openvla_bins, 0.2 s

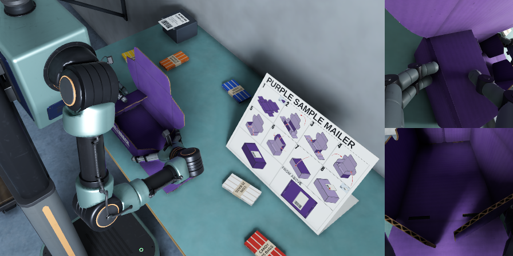R -122 60 1420, -50 -18 85, 81 -45 38, 126, tips 0 -92 134, 12 83 140, -12 82 142. L -247 -115 1480, 73 59 34, 16 35 -93, 47, tips 0 37 145, 12 -22 142, -12 -32 146. Base. Camera 1150, 0 -64 -77

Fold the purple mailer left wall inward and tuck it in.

128 128 128 128 128 128 255 128 127 128 128 130 127 128 127 128 128 128 128 128 128 128 107 128 129 129 128 127 129 128 128 128 128 128 128
